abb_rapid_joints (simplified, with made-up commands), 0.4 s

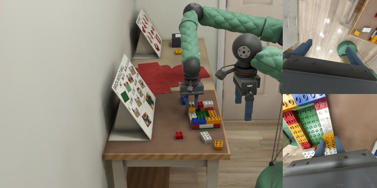R joints 104 20 -107 108 -81 74 -5, 661 92 50, 0 0 -100, 100 1 0, 30. L joints 120 86 -92 111 -78 115 -153, 562 612 311, 0 0 -100, 0 -100 0, 110. Torso joints 487. Camera 870 1673 894, 2 -90 -43, -100 1 -6
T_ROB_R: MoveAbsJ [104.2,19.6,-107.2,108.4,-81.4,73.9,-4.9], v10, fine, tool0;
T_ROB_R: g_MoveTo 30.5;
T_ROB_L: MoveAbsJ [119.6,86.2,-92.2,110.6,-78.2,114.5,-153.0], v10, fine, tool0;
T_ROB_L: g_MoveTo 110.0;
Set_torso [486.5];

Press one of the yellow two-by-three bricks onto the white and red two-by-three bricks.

T_ROB_R: MoveAbsJ [103.1,19.3,-107.9,108.0,-82.5,73.2,-4.9], v30, fine, tool0;
T_ROB_R: g_MoveTo 0.4;
T_ROB_L: MoveAbsJ [119.5,86.0,-92.3,110.4,-78.2,114.4,-153.1], v10, fine, tool0;
